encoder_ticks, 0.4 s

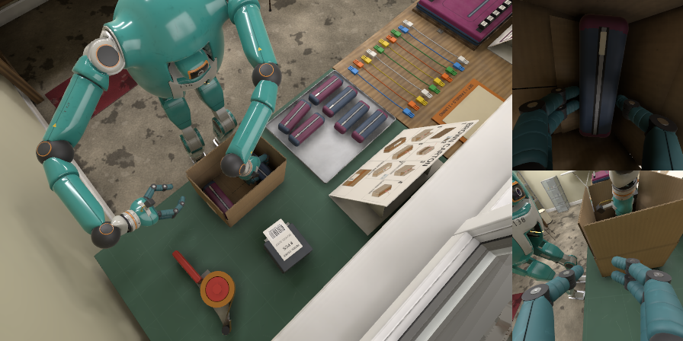R joints 65 72 -40 70 139 -92 8, 499 -278 154, -21 84 -50, 97 13 -19, 40, tips 0 -29 145, 12 28 147, -12 28 146. L joints 105 12 -81 49 77 -105 -19, 540 22 44, -7 45 -89, -19 87 46, 50, tips 0 34 145, 12 -33 147, -12 -34 147. Torso joints 418. Base. Camera 908 -208 1096, -33 19 -93, 55 84 -2
2785,2866,1596,2850,3635,1002,2142,40,0,-29,145,12,28,147,-12,28,146,3242,2184,1126,2610,2927,858,1832,50,0,34,145,12,-33,147,-12,-34,147,418,0,0,2048

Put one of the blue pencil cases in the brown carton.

2785,2866,1596,2850,3635,1002,2142,40,0,-29,145,12,28,146,-12,28,146,3244,2182,1127,2605,2927,858,1830,56,0,36,145,12,-36,147,-12,-37,147,418,0,0,2048
